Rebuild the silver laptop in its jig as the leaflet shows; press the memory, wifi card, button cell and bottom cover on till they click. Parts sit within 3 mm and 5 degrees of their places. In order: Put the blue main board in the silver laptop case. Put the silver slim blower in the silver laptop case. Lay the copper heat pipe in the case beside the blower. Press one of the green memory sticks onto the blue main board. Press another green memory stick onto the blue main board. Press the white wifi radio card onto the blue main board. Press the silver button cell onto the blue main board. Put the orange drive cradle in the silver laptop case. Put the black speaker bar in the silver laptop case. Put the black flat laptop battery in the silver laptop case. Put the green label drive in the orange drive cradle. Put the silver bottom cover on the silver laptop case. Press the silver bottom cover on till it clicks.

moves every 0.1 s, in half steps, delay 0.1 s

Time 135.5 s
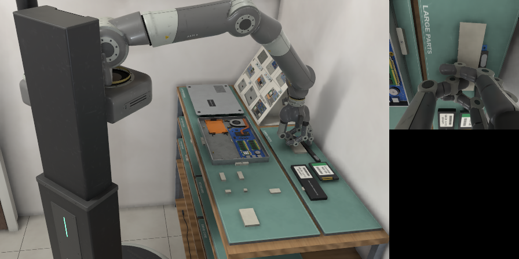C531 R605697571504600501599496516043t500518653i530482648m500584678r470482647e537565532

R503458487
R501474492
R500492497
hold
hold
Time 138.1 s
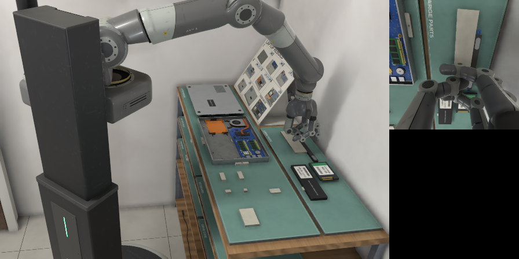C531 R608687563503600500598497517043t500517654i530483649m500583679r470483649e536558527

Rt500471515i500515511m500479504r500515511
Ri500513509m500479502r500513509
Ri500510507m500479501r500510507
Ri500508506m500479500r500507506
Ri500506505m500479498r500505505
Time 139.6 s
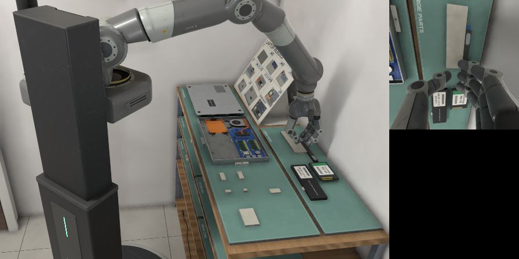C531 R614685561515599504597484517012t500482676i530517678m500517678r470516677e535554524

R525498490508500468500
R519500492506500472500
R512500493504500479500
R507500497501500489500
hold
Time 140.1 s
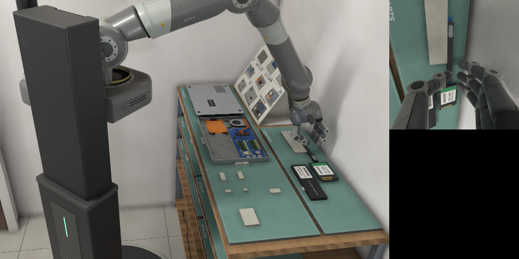C531 R621685558540591510590459514012t500482676i530517678m500517678r470517678e533547527

hold
hold
R501506502498500507500
R504514502495500517500
R507518499496500521500
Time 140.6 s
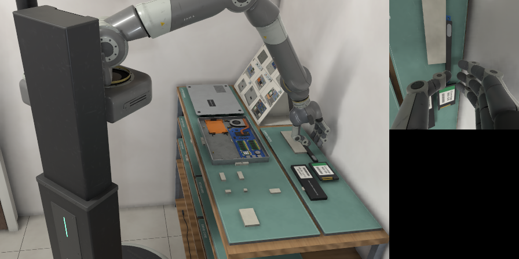C531 R621685558540591509590459515012t500482676i530517678m500517678r470517678e533548527

R508520501495500522500
R507518502495500522500
R505520503495500522500
R507522502495500522500
R505524503495500519500
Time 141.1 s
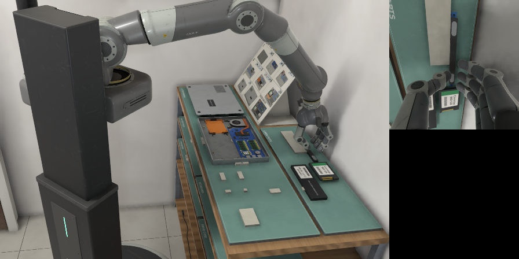C531 R623691558520598504597480516012t500482676i530517678m500517678r470517678e538562523

R503526503497500513500
R501526502
R502516499498500501500
hold
hold
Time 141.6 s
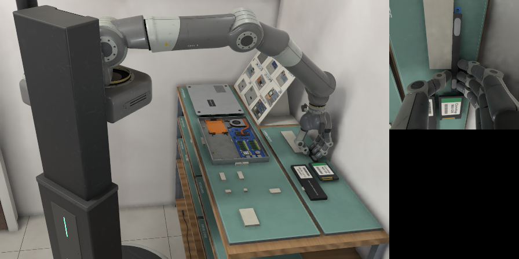C531 R623697558509600502598490516012t500482676i530517678m500517678r470517678e540575526

hold
Rt500507499i500493497r500493497
Rt500510497
Rt500510497i500493497r500493497
Rt500511496i500493497r500493497
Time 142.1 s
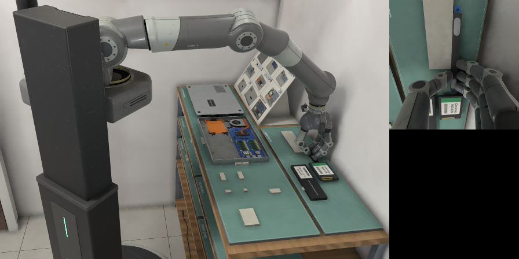C531 R623697558510600502598490516007t500486675i530512676m500517678r470512676e540575526

R500502500t500511496i500493497r500493497
Rt500510496
Rt500510496
hold
Rt500509496
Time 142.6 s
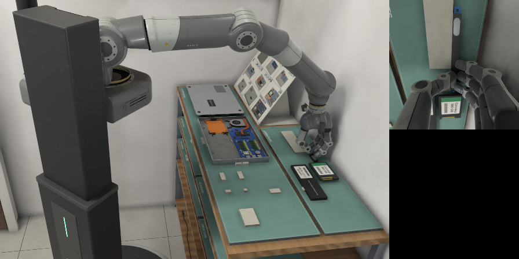C531 R623697558510600502598490517001t500492673i530511676m500517678r470511676e540575526

hold
hold
R500488500
R497470500
R481448502502500496500
R461440503504500492500
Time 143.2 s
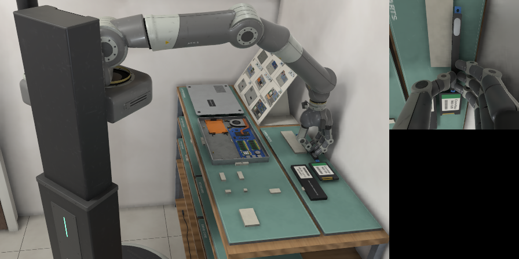C531 R623693559510599502598490517001t500493673i530511676m500517678r470511676e539572526

R443452502506500488500e476392476
R430472502506500485500e472404481
R423482506506500485500
R411480507507500487500
R399480509507500487500
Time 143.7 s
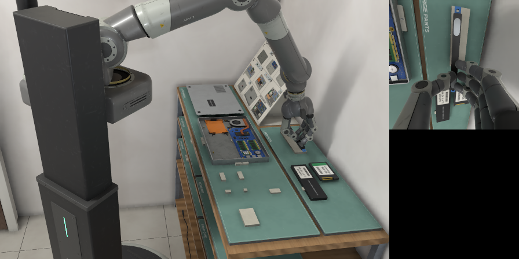C531 R606682560524597507596475516001t500493673i530511676m500517678r470511676e532544522

R394484508507500489500
R392488510505500493500
R393492507503500497500
R393496507501500502500
R394500508501500507500
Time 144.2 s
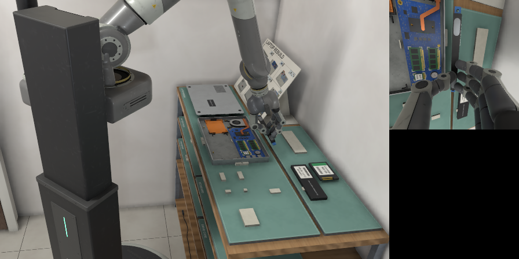C531 R576678562531594512593467514001t500493673i530511676m500517678r470511676e517525537

R395504510499498511500
R397508509494498515500
R395512510491500518500
R396516512491500520500
R398520510489500524500
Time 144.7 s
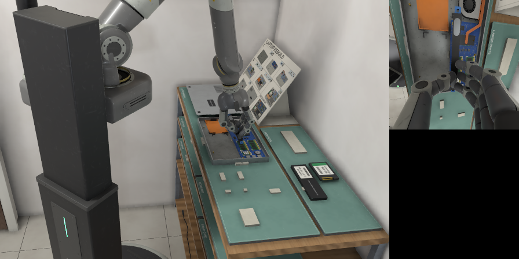C531 R547680565520598509596479515001t500493673i530511676m500517678r470511676e507519547

R402526509489500524500
R412530509490500523500
R444538507494500515500
R481542502498500507500
R498528501
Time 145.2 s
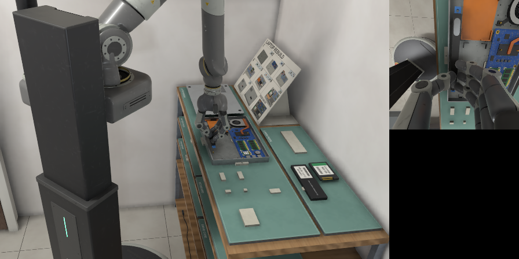C531 R526689566503600501599497516001t500493673i530511676m500517678r470511676e507522551

hold
R500498500
hold
hold
R503502500500500503500
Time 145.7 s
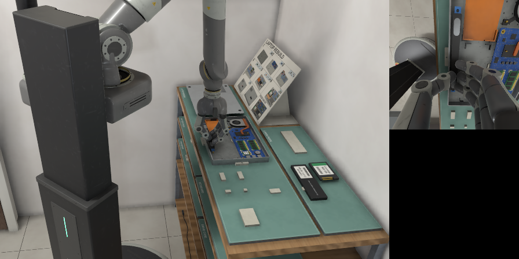C531 R526691566502600501599497516001t500493673i530511676m500517678r470511676e509525553

R503504500499498506500
R504506499499498506500
R503508497499500506500
R502512499499500506500
R500514500
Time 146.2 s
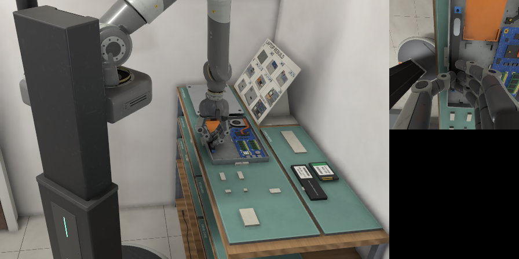C531 R526693566498600500599502517001t500493673i530511676m500517678r470511676e513527549

hold
hold
Rt500505498
hold
Rt500495502i500503499r500503499
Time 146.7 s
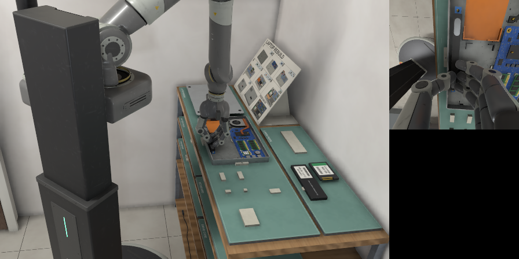C531 R527694566497600500599503517000t500493673i530511676m500517678r470511676e515529548

Rt500492503
Rt500489505
R498504501t500487505i500504500r500504500
Rt500487505i500505501r500505501
Ri500505501r500505501
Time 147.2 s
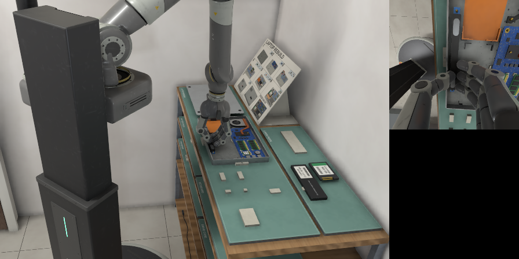C531 R527694566497600500599503517003t500490674i530515675m500517678r470515675e515528548

hold
Rt500489504
Rt500490504
hold
Rt500491503
hold
Rt500492503
R494502499t500486502i500502503m500504500r500502503
R497482497502506499500t500474502i500510503m500513500r500510503
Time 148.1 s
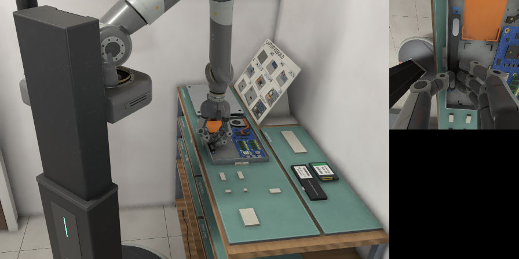C531 R527694566497600500598503517003t500490674i530519676m500517678r470519676e515528548

R504462492502512496500t500465501i500515502m500517500r500515502
R515466483505522493500t500466500m500514500
R526480481508532494500t500488500
R532488479508534494500t500501500
R532490479507534492500t500507501
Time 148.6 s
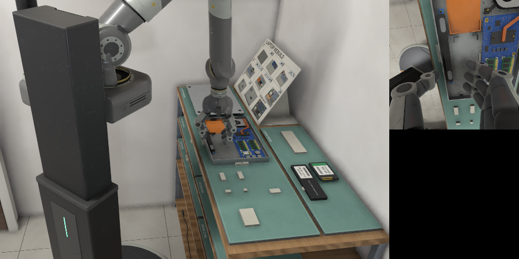C531 R531687563502600505600498498054t500456675i530534678m500534678r470534678e512522544

R529490479508534491500
R529490479508534491500t500503500
R529490479507534492500t500502500
R529490479507534492500
R529490482508534491500
